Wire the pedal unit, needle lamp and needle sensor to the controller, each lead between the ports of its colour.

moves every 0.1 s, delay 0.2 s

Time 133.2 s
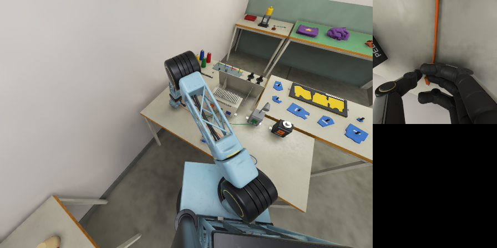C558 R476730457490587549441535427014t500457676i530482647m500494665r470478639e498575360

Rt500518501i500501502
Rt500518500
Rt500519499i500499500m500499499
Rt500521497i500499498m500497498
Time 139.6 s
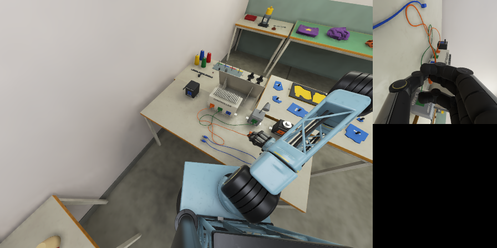C558 R621702356443524579486403520001t500474681i530482648m500499667r470478639e646574331

hold
R499500501
hold
hold
hold
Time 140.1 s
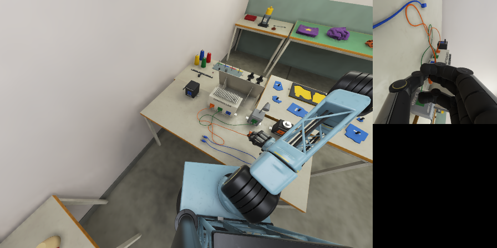C558 R621702356443524579486403520001t500474681i530482648m500499667r470478639e646574331

R514501492
R529503484
R540504479
R544505479
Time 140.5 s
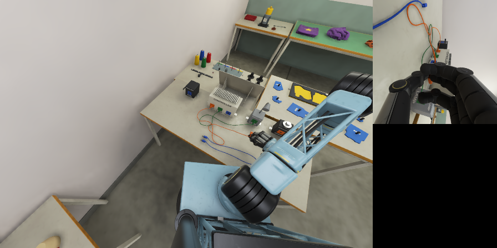C558 R627702353443524579486403520001t500474681i530482648m500499667r470478639e648575329

R545506480
R546508481
R547509484
R547510488
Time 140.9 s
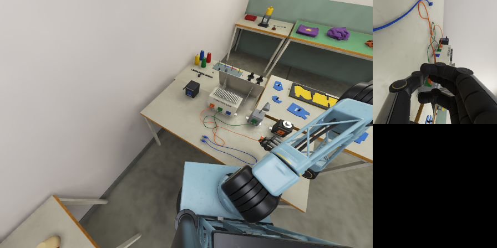C558 R643704345443524579486403520001t500474681i530482648m500499667r470478639e654579323

R547512493
R547513500e517520481
R544513510e517517477
R540513517
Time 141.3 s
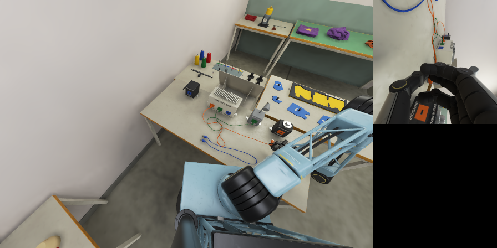C558 R666710341442524578487403520001t500474681i530482648m500499667r470478639e663589314

R531510521
R521508522
R511503514
R503501506
